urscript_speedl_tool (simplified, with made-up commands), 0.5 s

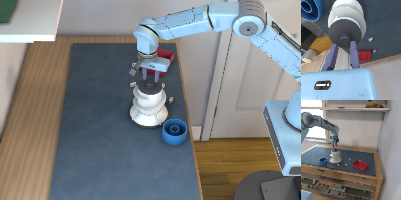R 21 955 1131, 0 100 0, -96 0 29, 33. Base. Camera 1158, 3 69 72, 100 -4 0

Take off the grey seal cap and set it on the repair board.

speedl(in_tool([0.000, -0.002, 0.040, 0.00, 0.00, 0.00]), a=5)
rq_move(139)
set_base([0.000, 0.000, 0.000])
